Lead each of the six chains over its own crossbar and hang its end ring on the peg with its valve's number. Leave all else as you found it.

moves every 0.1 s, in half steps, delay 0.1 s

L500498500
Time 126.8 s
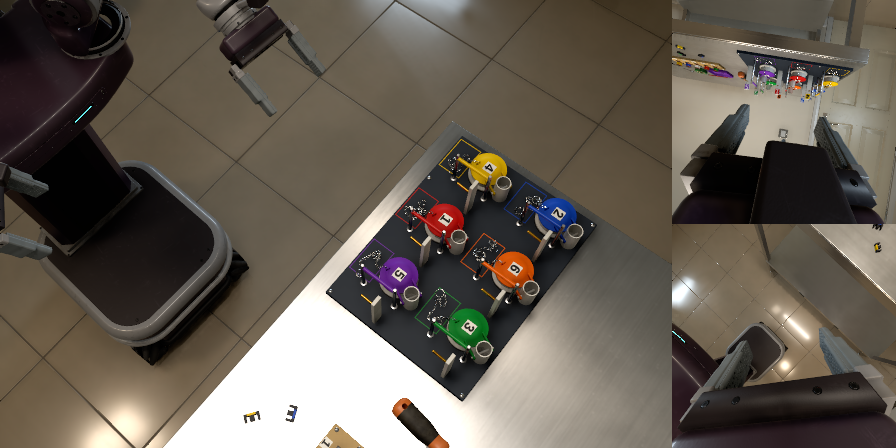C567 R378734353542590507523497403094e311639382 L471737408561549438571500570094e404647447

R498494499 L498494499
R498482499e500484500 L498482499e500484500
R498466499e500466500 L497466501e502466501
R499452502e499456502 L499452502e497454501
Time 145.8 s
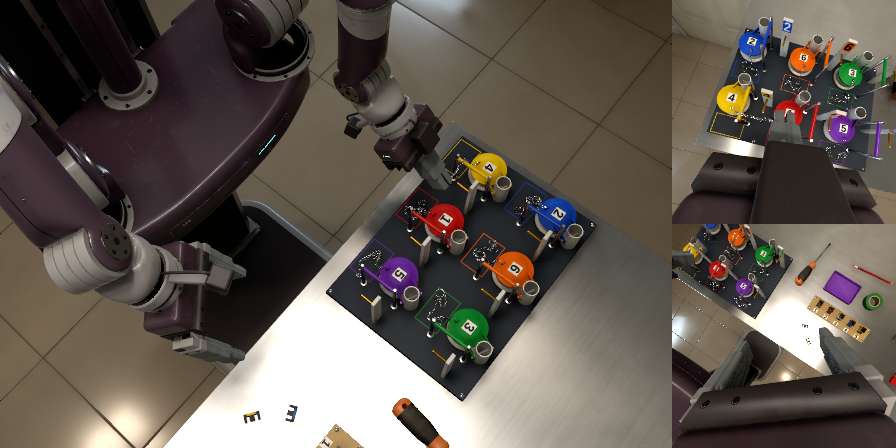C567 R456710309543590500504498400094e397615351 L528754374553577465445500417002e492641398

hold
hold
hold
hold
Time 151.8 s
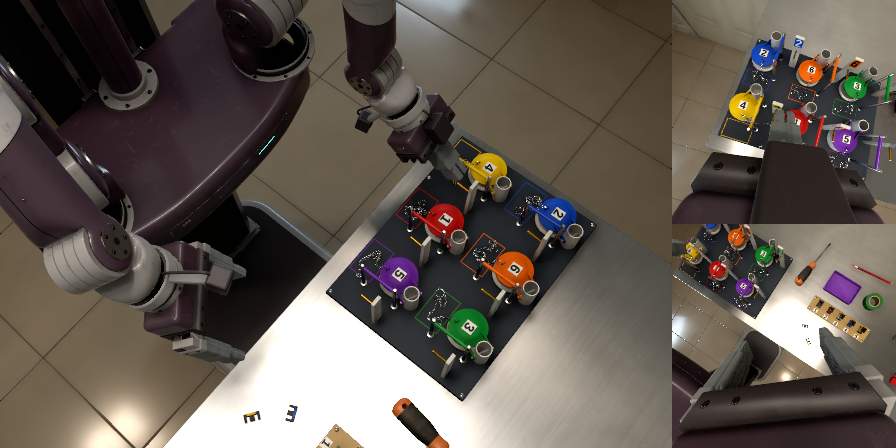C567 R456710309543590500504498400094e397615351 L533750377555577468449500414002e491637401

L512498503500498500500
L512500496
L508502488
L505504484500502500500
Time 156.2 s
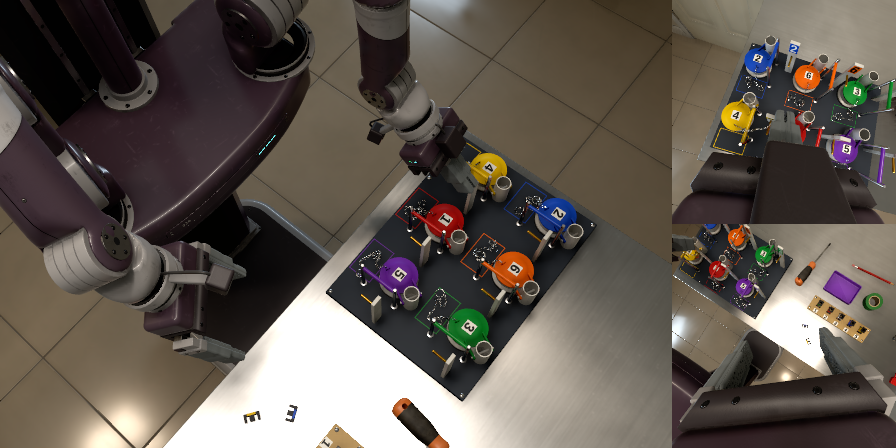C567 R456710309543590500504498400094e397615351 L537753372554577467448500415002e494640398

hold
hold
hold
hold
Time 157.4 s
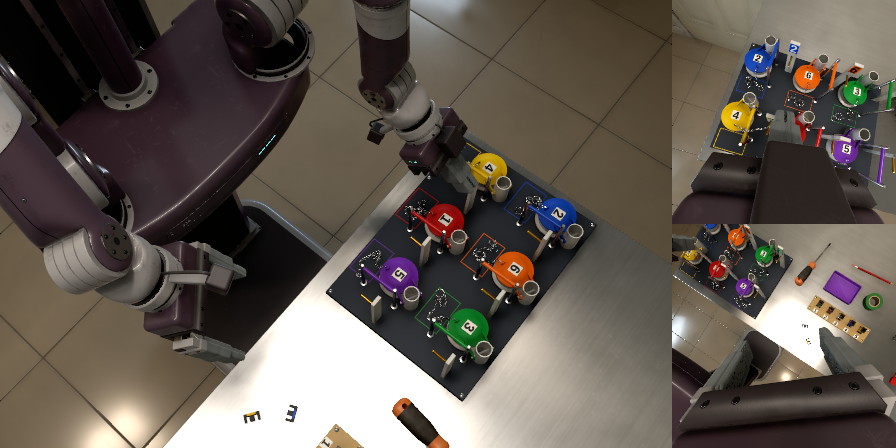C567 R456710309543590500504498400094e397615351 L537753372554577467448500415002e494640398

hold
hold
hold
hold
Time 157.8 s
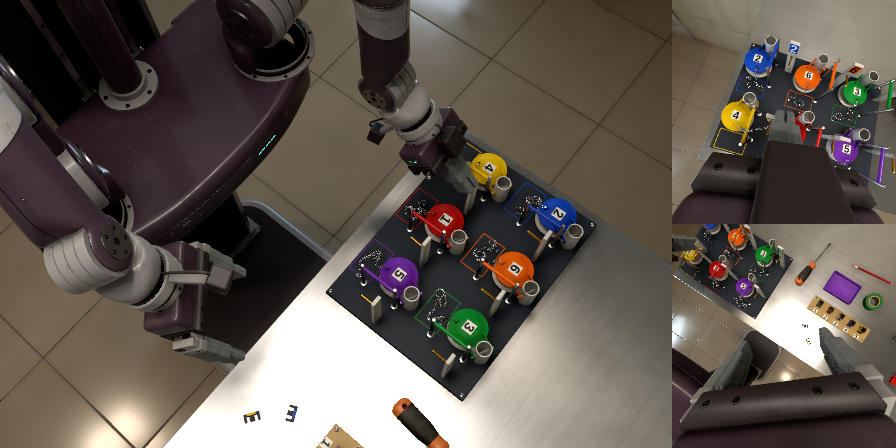C567 R456710309543590500504498400094e397615351 L537753372554577467448500415002e494640398

hold
L497502501
L495508504
L493514507
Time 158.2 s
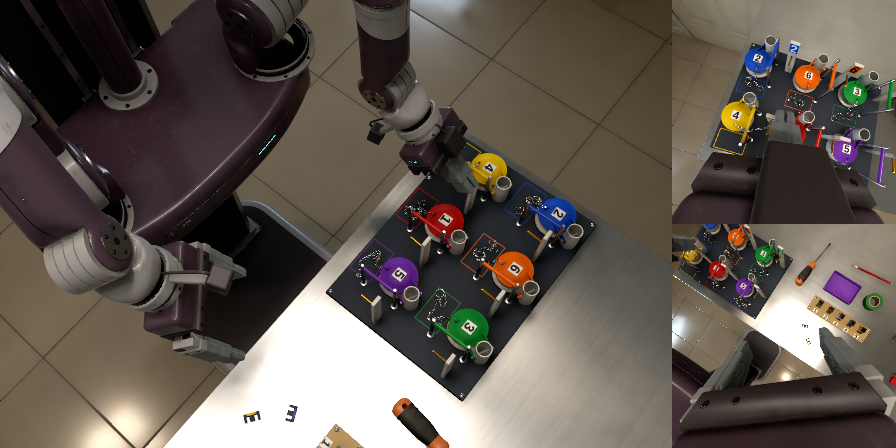C567 R456710309543590500504498400094e397615351 L537753372554577467448500415002e495640398

L489518510
L486520510500498500500
L488520511
L490516508
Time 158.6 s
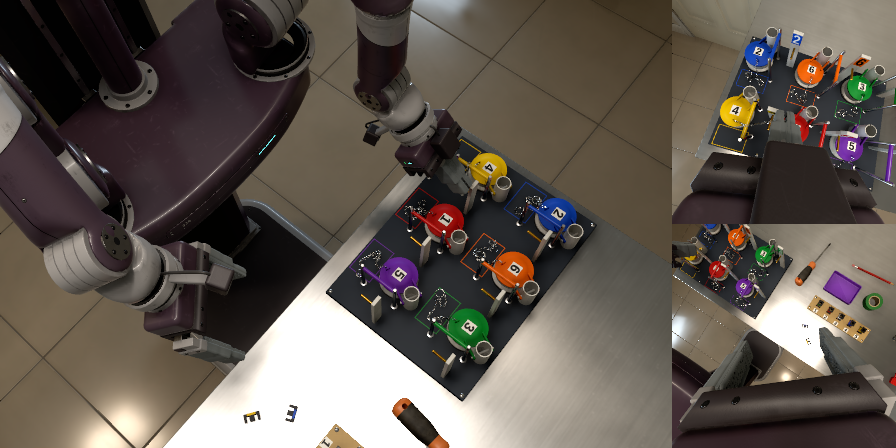C567 R456710309543590500504498400094e397615351 L535756374555577467448500415002e496644397

L494510506
hold
L499502502500500500512
hold
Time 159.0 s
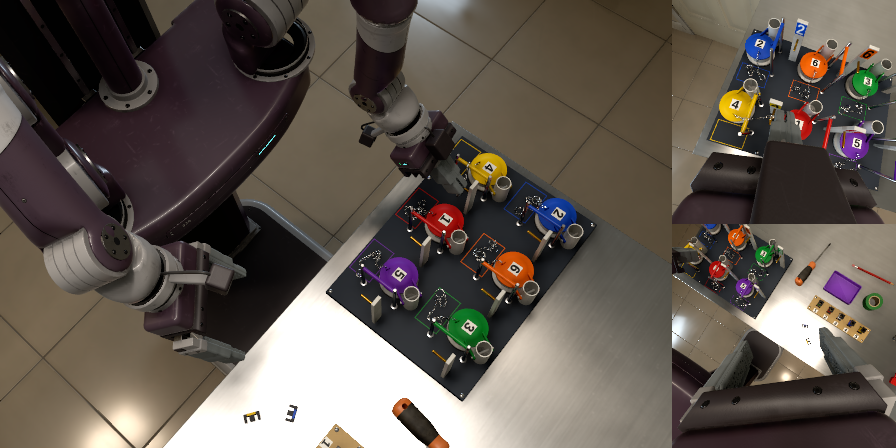C567 R456710309543590500504498400094e397615351 L534759375555577467448500414002e498646396

hold
hold
hold
hold
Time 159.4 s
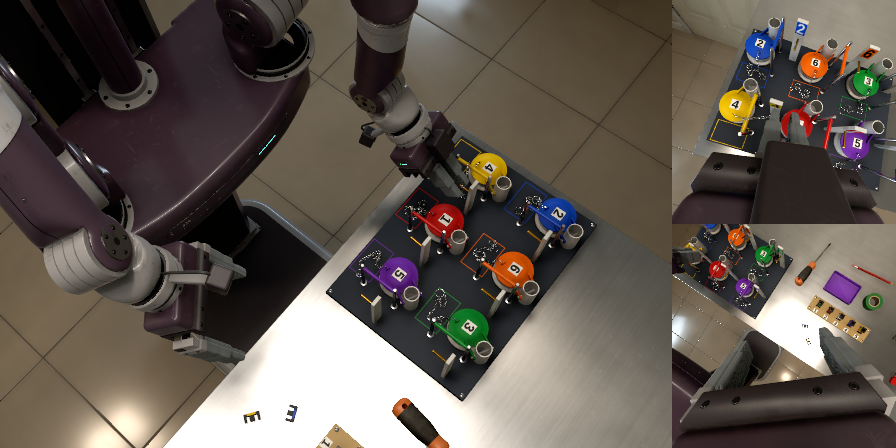C567 R456710309543590500504498400094e397615351 L534759375555577467448500414014e498646396

L496494502
L494490506
L487486509501500503500
L483488508504500505500
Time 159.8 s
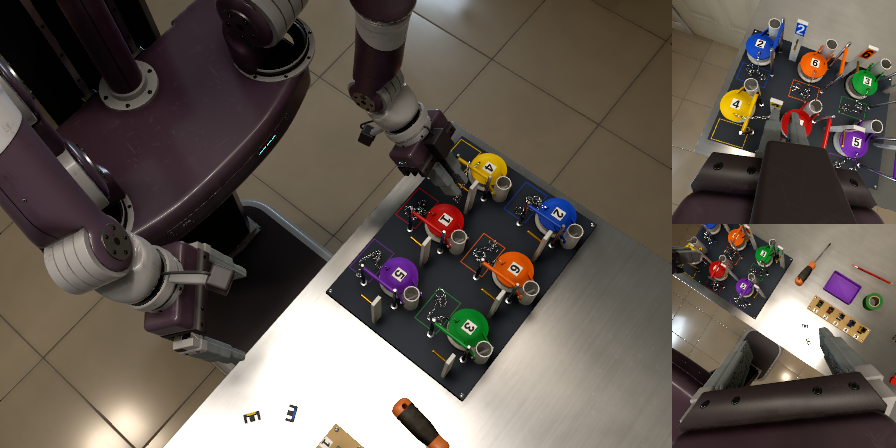C567 R456710309543590500504498400094e397615351 L534758375555577467448500414014e497645397

L477500507508504510500
L471516505513508518500
L467530503517510522500
L464536501520512525500
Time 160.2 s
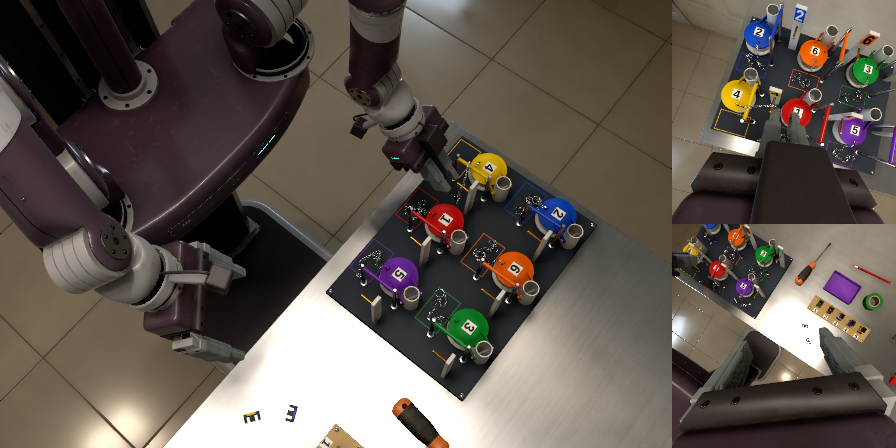C567 R456710309543590500504498400094e397615351 L529759377548582470446501416014e496642397

L464538501520512525500
L463534502517512522500
L473526502513510518500
L482516503509508513500
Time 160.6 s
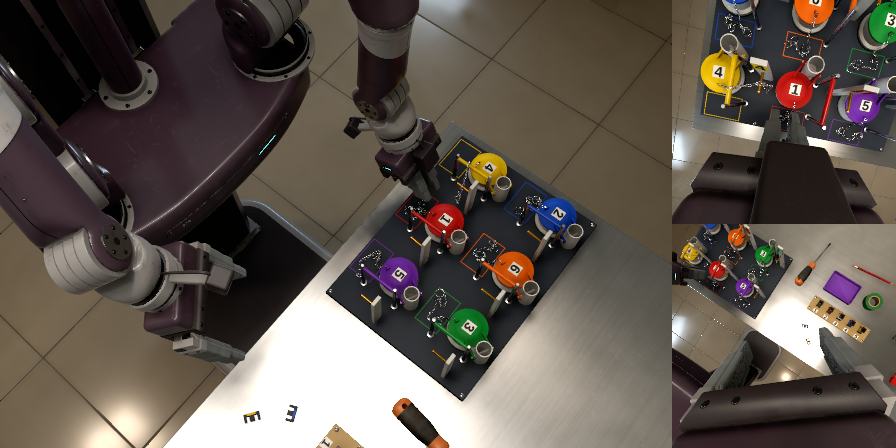C567 R456710309543590500504498400094e397615351 L522767377531593479439502421014e498644393

L490508501
hold
hold
hold
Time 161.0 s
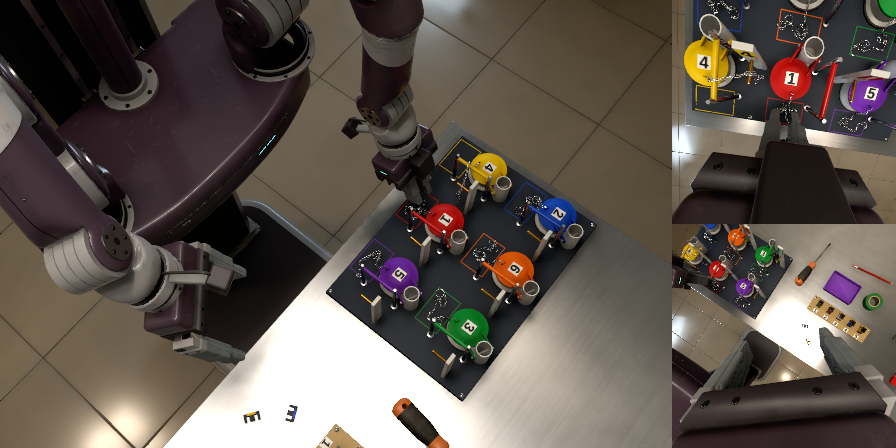C567 R456710309543590500504498400094e397615351 L519769377525595481436502423014e499645391

hold
hold
hold
hold
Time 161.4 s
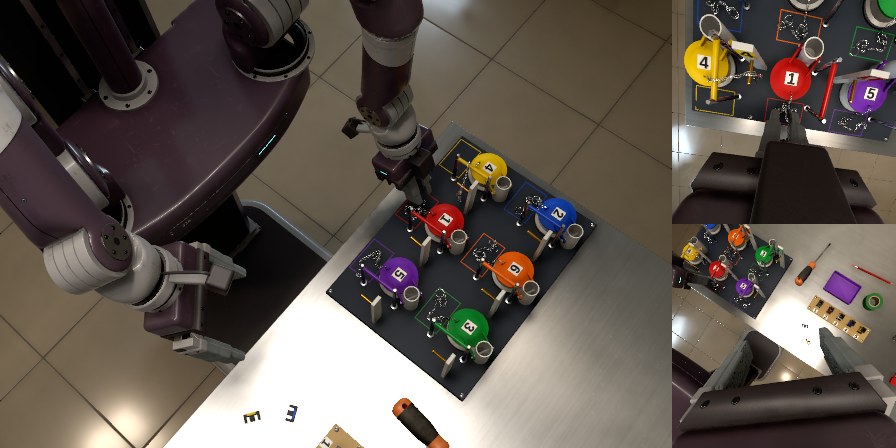C567 R456710309543590500504498400094e397615351 L519769377525595481436502423014e499645391

hold
L494502501498498496500
L488506500495496492505
L481514500490492486500
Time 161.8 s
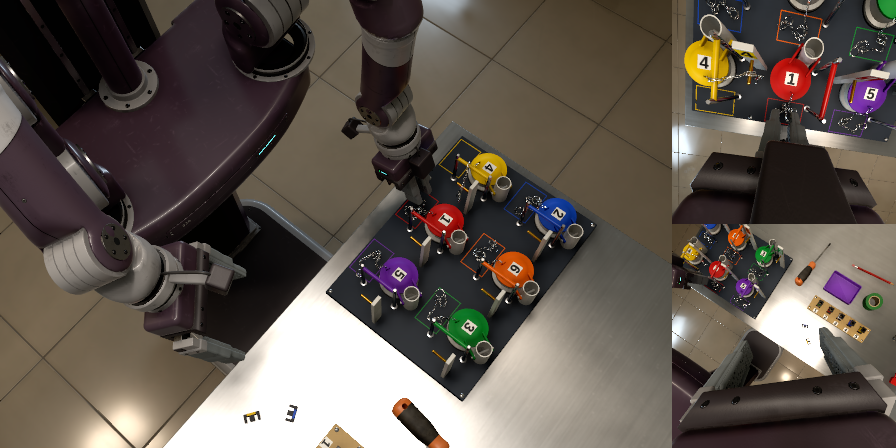C567 R456710309543590500504498400094e397615351 L519769377526595481436502423014e499646391

L474518500483490482500
L478522500483492482500
L487522499487494487500
L495518497493496493500
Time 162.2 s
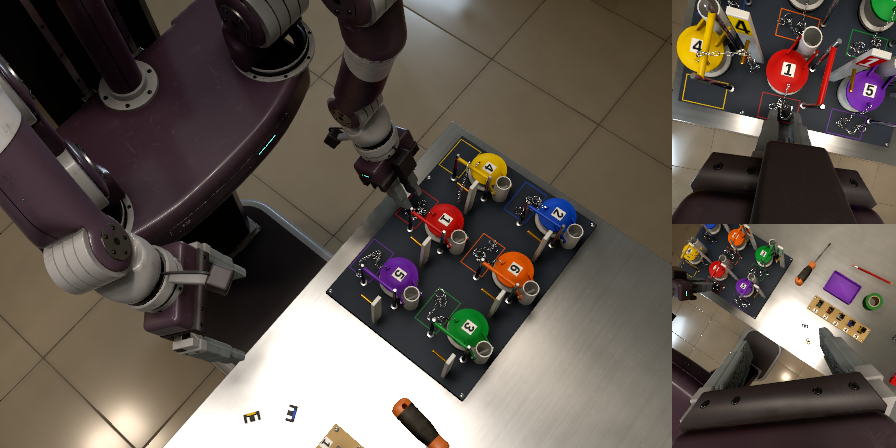C567 R456710309543590500504498400094e397615351 L515773377538589474441501419019e498653387

L499514497
hold
L500502500
hold
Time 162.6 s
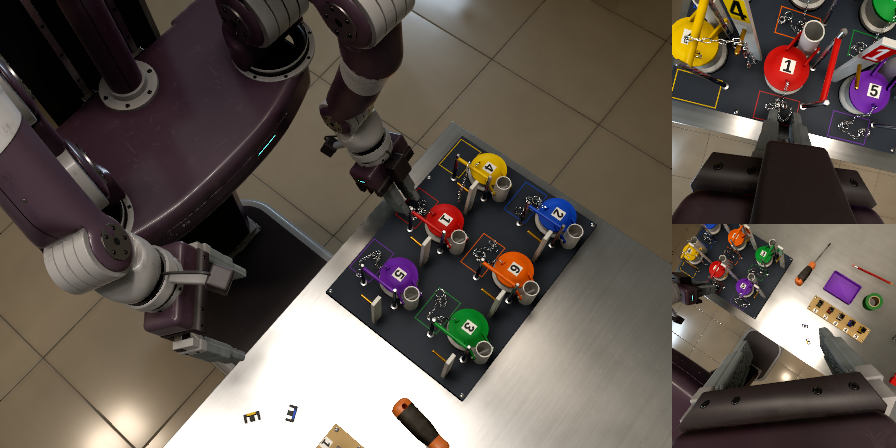C567 R456710309543590500504498400094e397615351 L514776376541587472443500418019e498658385

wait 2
L501504498498500499500
L502508497
L502510497
L504508498
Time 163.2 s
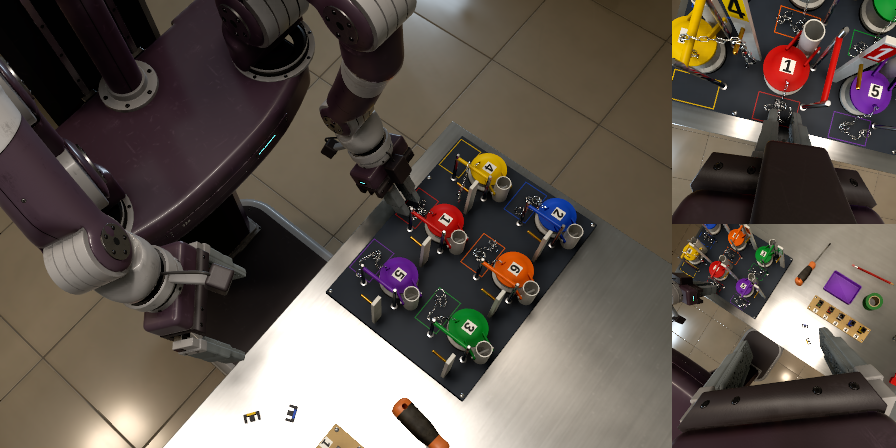C567 R456710309543590500504498400094e397615351 L515777376541586471443500418019e499659385

L504508498
L503506499
L500504500
L500504500
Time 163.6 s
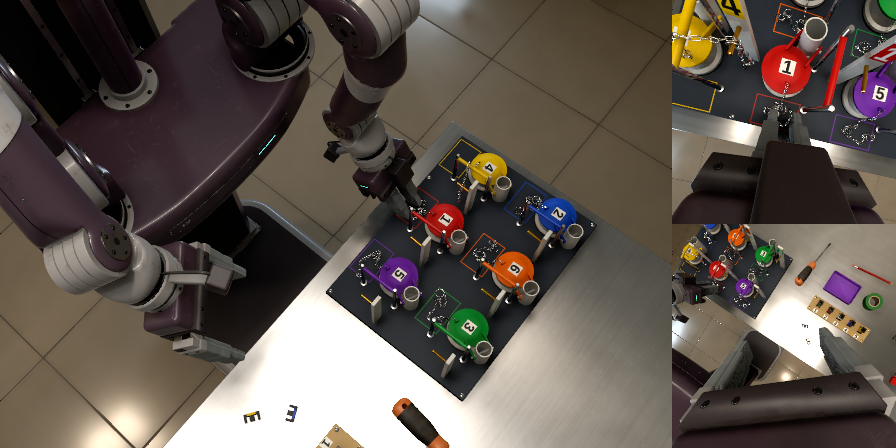C567 R456710309543590500504498400094e397615351 L516779375541587471443500418019e500661384

hold
L500500500500500500503
L500500500500500500481
hold
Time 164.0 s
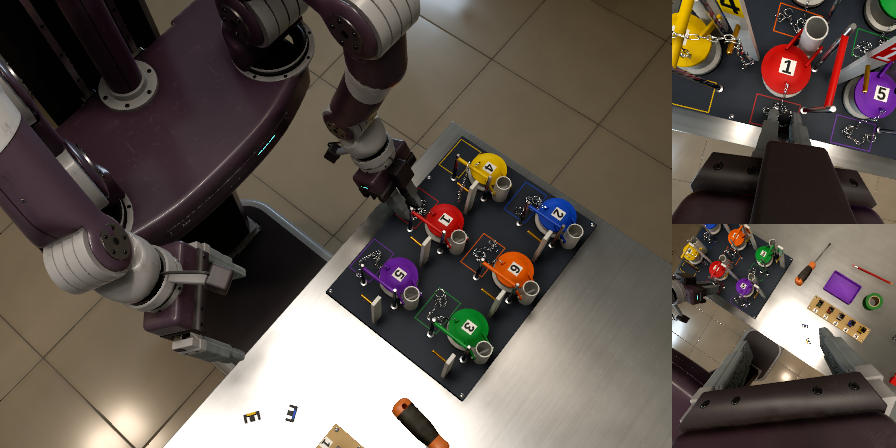C567 R456710309543590500504498400094e397615351 L516780375541586471443500418021e500662384

hold
hold
hold
hold
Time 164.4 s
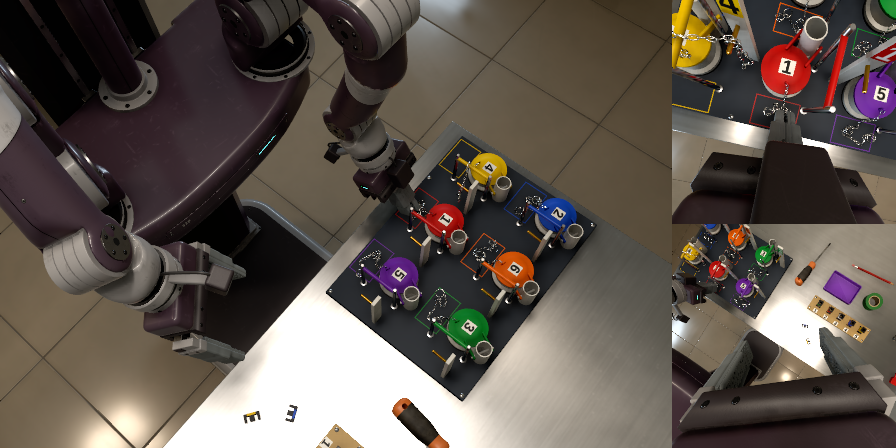C567 R456710309543590500504498400094e397615351 L516780375541586471443500418003e500662384

L499496502
L495492504
L491482506
L491470506498502499500
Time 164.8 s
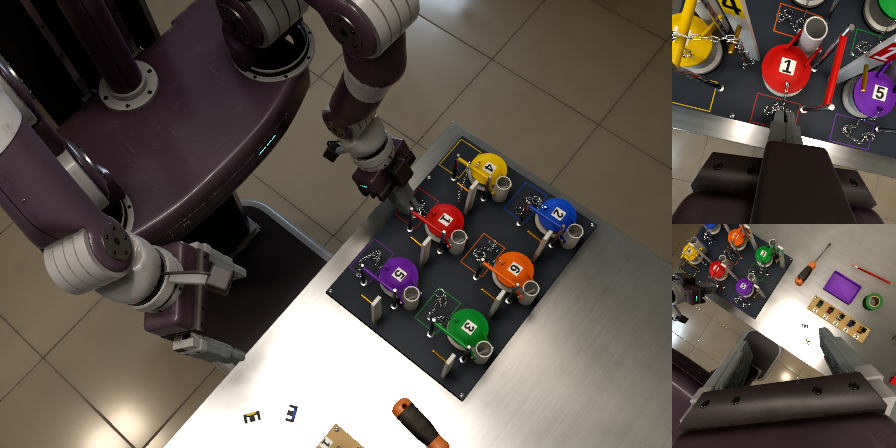C567 R456710309543590500504498400094e397615351 L515779375541587471443500418003e499661384

L496458502497502498500
L504448498494502494500
L515440488494502491500
L526436478492504490500
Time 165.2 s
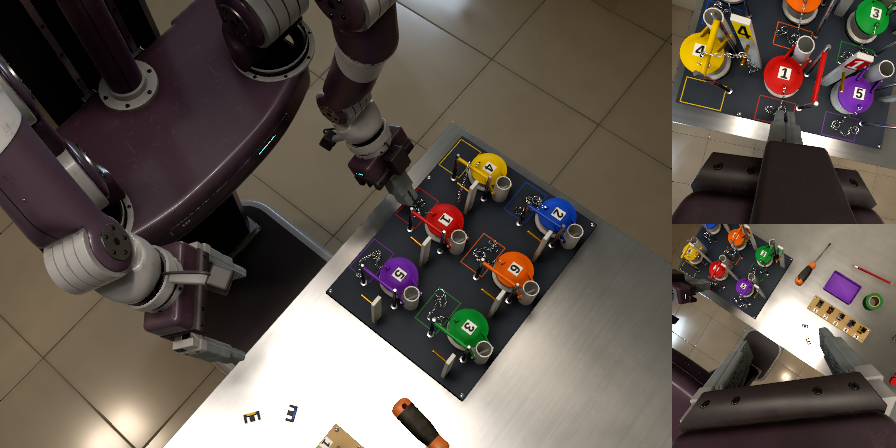C567 R456710309543590500504498400094e397615351 L515769375543585468441499419003e496653388

L532434473490504489500
L531434470490506486500
L523434467491508487500
L513438465492510490500
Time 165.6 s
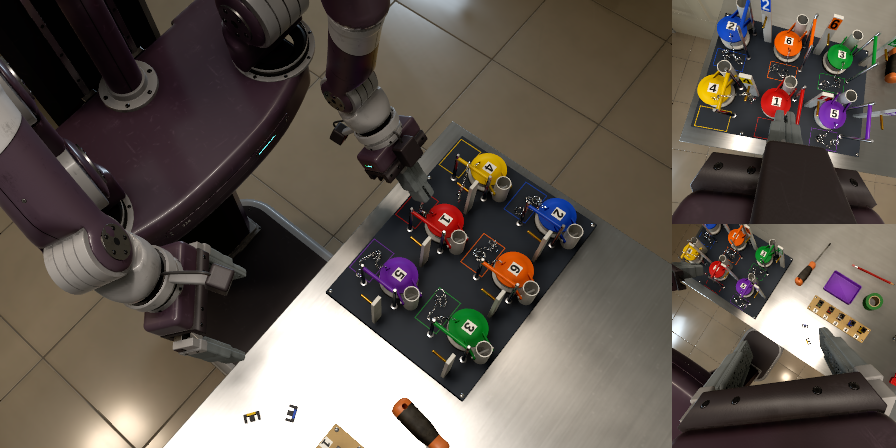C567 R456710309543590500504498400094e397615351 L521756370549578461438499421003e491643393

Re500502500 L498454466493512493500e483470504
L485472467493516493500e491486492
L476496470494516494500
L471510474496516495500
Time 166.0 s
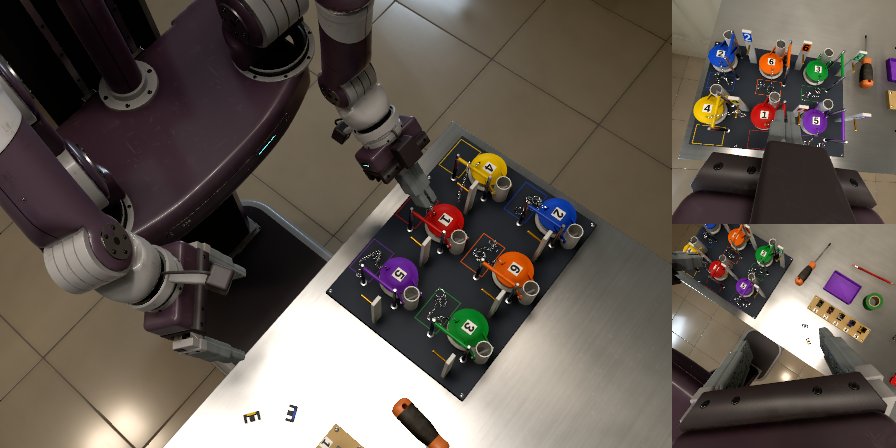C567 R456710309543590500504498400094e397615351 L520748363549574454431500427003e487636395

L464522482497514498500
L466530486497512498500
L471530486497510501500
L478524486499510502500
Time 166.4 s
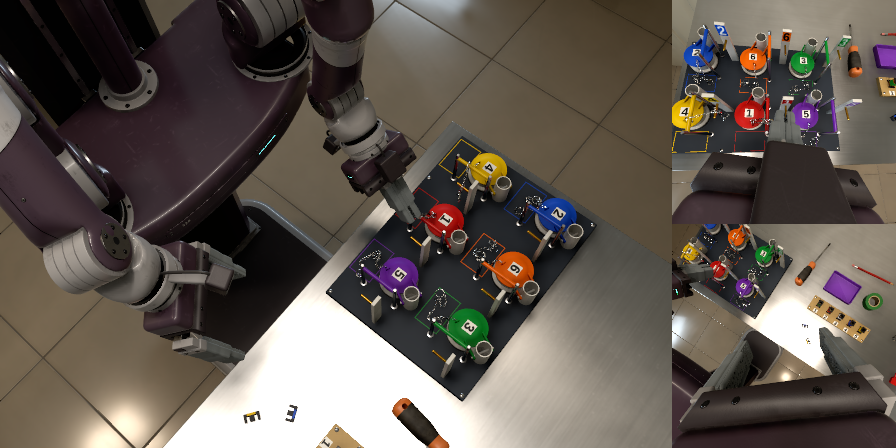C567 R456710309543590500504497400094e397615351 L514753359546572448425500434003e488642389

L484516485500510500500
L483508486500510500500
L483502486
L483498486
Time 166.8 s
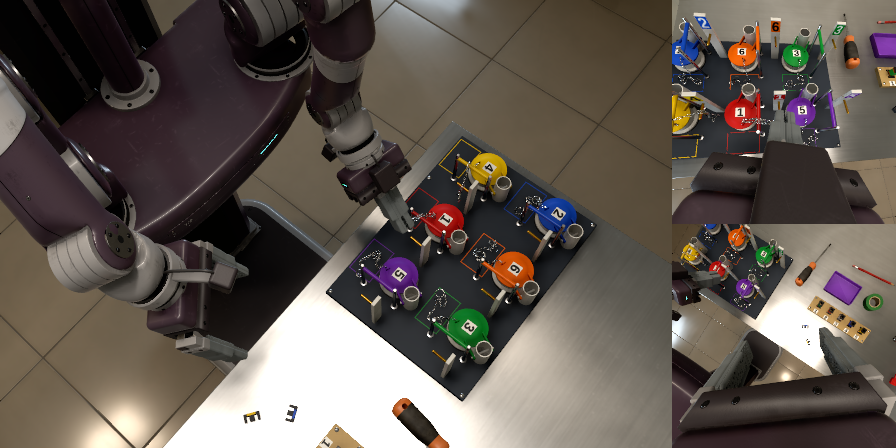C567 R457710310542591500504497400094e397615351 L512757357544572447422501438003e488646385

L484496488498504503500
hold
L487496491
hold
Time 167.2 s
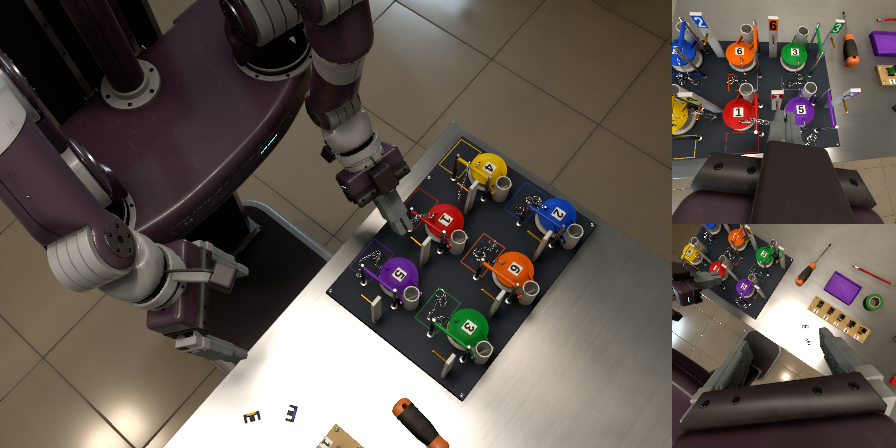C567 R457710309543591500504497400094e397615351 L511757356543573447421501438003e487647384

hold
hold
hold
hold
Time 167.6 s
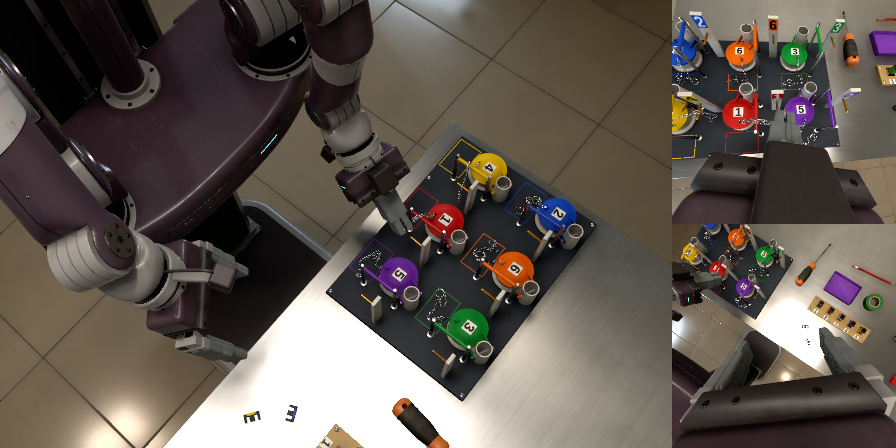C567 R457710309543591500504497400094e397615351 L511758356543573447421502438003e487647384

hold
hold
hold
hold
